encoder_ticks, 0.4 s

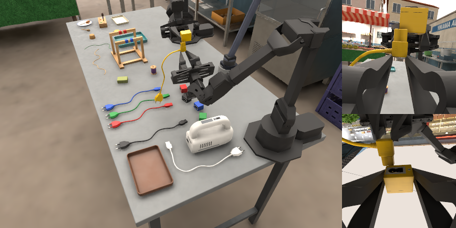R joints 63 29 75 140 29 -138, 308 164 322, 14 98 16, -99 13 5, 34. L joints 17 1 134 113 89 46, 323 192 270, 0 -96 27, -100 2 6, 17. Camera 605 912 695, -22 -70 -68, -95 32 -2
2767,2374,2905,3643,2383,478,34,2243,2056,3574,3331,3065,2573,17

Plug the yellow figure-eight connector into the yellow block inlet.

2768,2378,2899,3651,2384,476,24,2244,2056,3575,3337,3067,2573,7
